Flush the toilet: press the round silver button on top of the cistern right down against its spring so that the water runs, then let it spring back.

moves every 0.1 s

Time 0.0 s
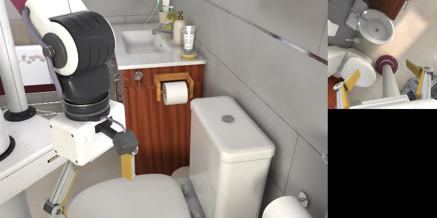C528 R472599348500600500445500417144

R500500500500500500460
R503501506500499500460
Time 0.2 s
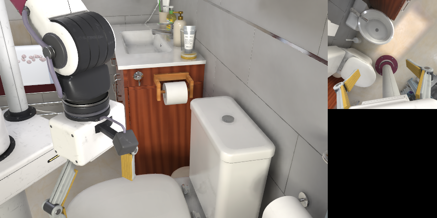C528 R472599348500600500445500417144

R509502514500498499460
R517503527500495498500
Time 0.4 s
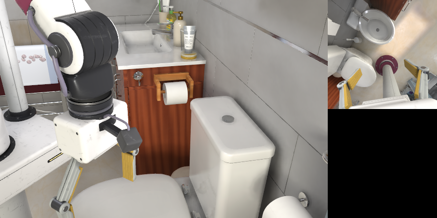C528 R474599351500600500446500416124

R523504538500493497460
R529505548500491497460
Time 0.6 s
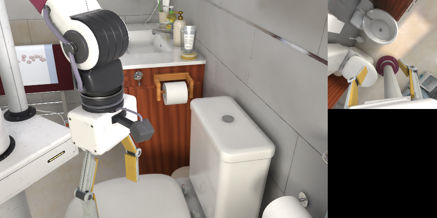C528 R478600358502600500450501414104

R533505554500491496460
R535505557501490496460
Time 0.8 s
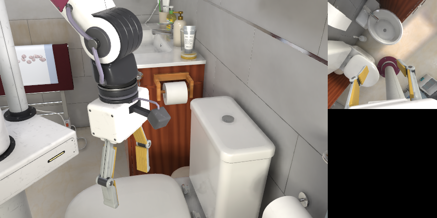C528 R484601367504600499455501411086

R535505559501490495460
R536506559501490495460
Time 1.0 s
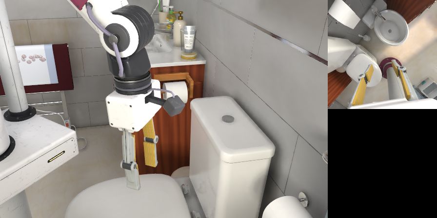C528 R489602374506600500459502409064

R536506559501490495460
R536506559501490496460
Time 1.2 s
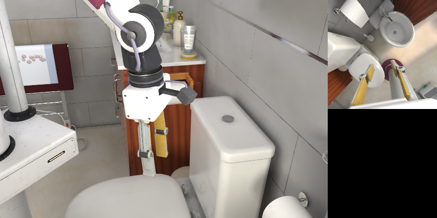C528 R497603387509600500466503406048

R536505559501490496460
R536505559501490495464
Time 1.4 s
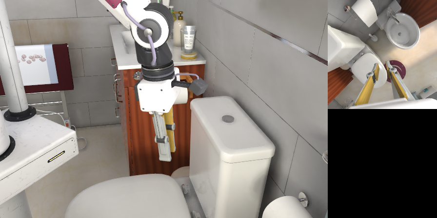C528 R503604397511599501471504404024

R536505559501489495500
R536505559502489495500
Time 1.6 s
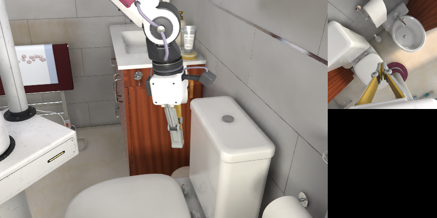C528 R510605407513599501478504403000

R537505559501489495500
R536505559501490495500
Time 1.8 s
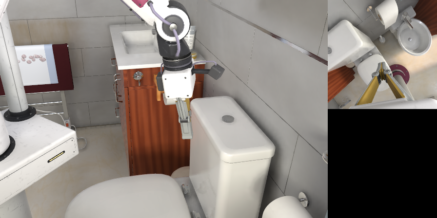C528 R516606417516599503484505401000

R536506559501490496500
R536506559501490496500
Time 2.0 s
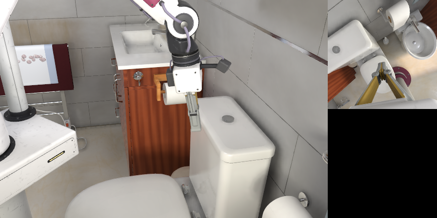C528 R522607427517598504490505401000

R536506559501490496500
R536506559501489495500
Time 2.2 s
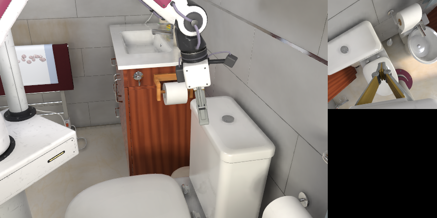C528 R529608437519598505496506400000

R536506558501489495500
R536506558501489495500
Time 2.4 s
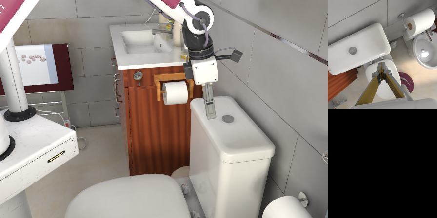C528 R535609447521598506503506400000

R536507559501490495500
R536508559501490495500
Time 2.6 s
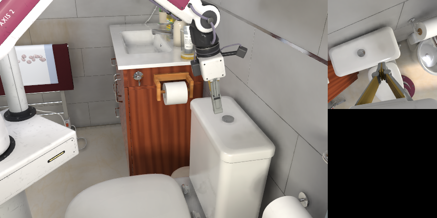C528 R541610457523597508509506401000

R536509559501490495500
R534509555501490495500
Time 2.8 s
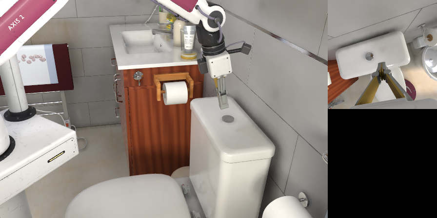C528 R547611467525596509515506401000

R531509550501491496500
R526508541501493496500
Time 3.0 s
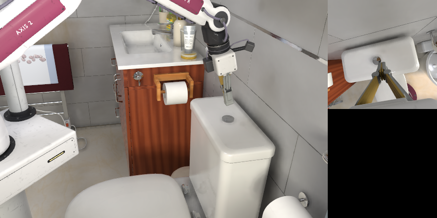C528 R553613476526596511520505402000

R520508531501494497500
R513505519
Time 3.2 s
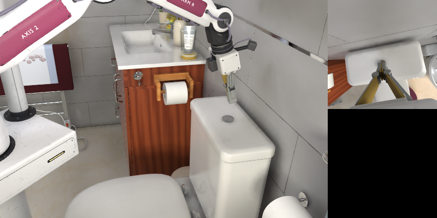C528 R556614481527595512524505403000

R507503509
hold
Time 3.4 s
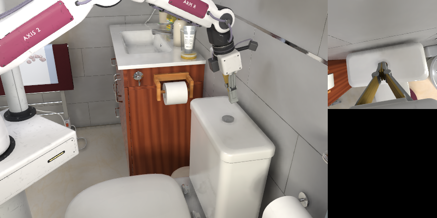C528 R557615482528595512524505403000

R500500501
hold
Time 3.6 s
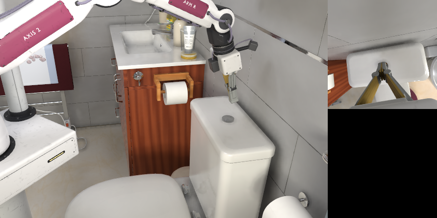C528 R557615482528595512524505403000

hold
R499508500
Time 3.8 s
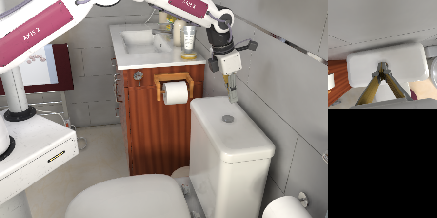C528 R557615482528595513524506403000

R497520501
R495531502
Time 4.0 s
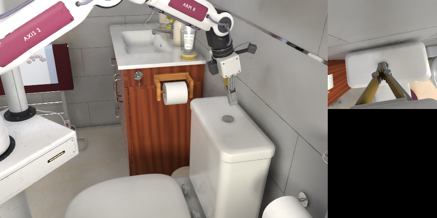C528 R557618483528595513524506403000

R495536502
R496534502
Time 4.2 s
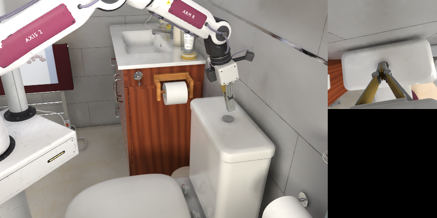C528 R556625483528595512524505403000

R498529501
R499521501
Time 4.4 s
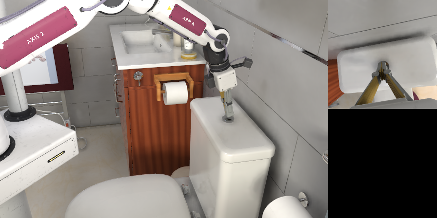C528 R555628483528595512524506403000

R500515500
R500511499
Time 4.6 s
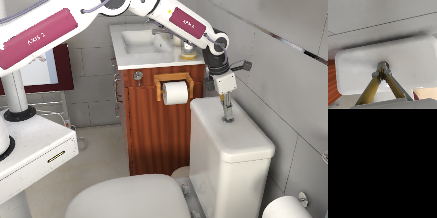C528 R555631483528595513524506403000

R500510499
hold
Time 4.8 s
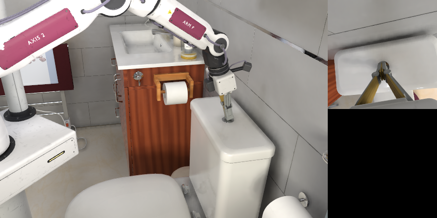C528 R555631483528595513525506403000

R500509500
R500510500
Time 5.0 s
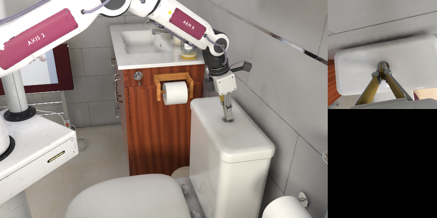C528 R555631483528595513525506403000

R500511500
hold
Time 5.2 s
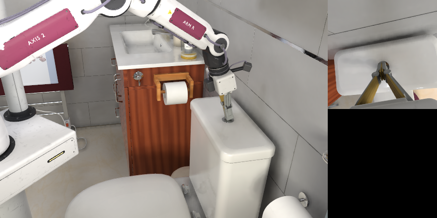C528 R555632483528595513524506403000

hold
hold
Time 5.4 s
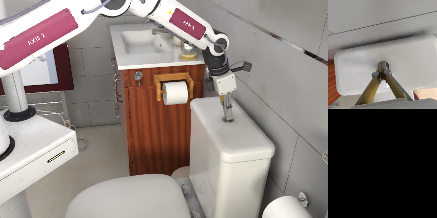C528 R555632483528595513525506403000

hold
hold
